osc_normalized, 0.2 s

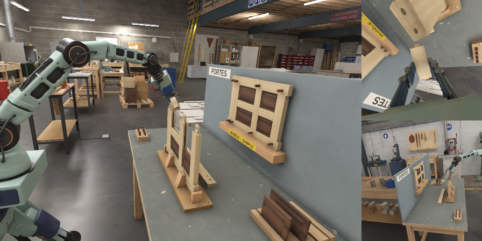R 722 333 322, 55 28 -79, -83 30 -47, 39. Base. Camera 400 -789 564, 30 91 -30, 95 -30 4

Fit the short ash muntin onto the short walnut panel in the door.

[0.085, -0.219, 0.245, -0.031, -0.238, 0.078, 0.57, 0.000, 0.000, 0.000]
